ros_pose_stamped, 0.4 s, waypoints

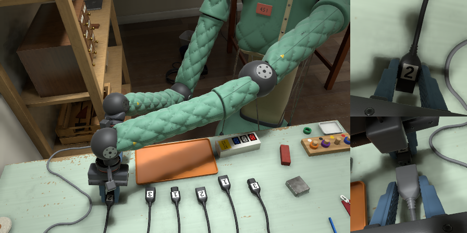R 958 -298 47, 75 32 -59, 48 -87 13, 30. L 1041 -252 21, 28 -1 -96, 47 -87 15, 29. Camera 1317 168 799, -61 -36 -70, -46 89 -6
right_pose: {position: {x: 0.9582, y: -0.2976, z: 0.0468}, orientation: {x: -0.855, y: -0.250, z: -0.452, w: 0.053}}
right_gripper: {position: 0.0301}
left_pose: {position: {x: 1.0414, y: -0.2524, z: 0.0205}, orientation: {x: 0.957, y: 0.252, z: 0.135, w: 0.042}}
left_gripper: {position: 0.0288}

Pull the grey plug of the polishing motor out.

right_pose: {position: {x: 0.9317, y: -0.2694, z: 0.0645}, orientation: {x: -0.848, y: -0.283, z: -0.441, w: 0.086}}
right_gripper: {position: 0.0000}
left_pose: {position: {x: 1.0407, y: -0.2516, z: 0.0215}, orientation: {x: 0.957, y: 0.253, z: 0.136, w: 0.045}}
left_gripper: {position: 0.0503}
